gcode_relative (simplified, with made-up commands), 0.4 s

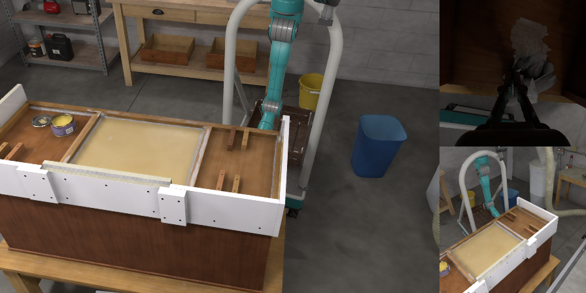R 803 -25 526, 41 -4 -91, 35 -91 20, 1. Camera 2028 219 2016, -72 -22 -66, -31 95 2

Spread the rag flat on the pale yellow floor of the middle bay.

G91 G1 X-52.3 Y-29.2 Z64.5 A1.8 B-1.5 C-1.5 S0.0
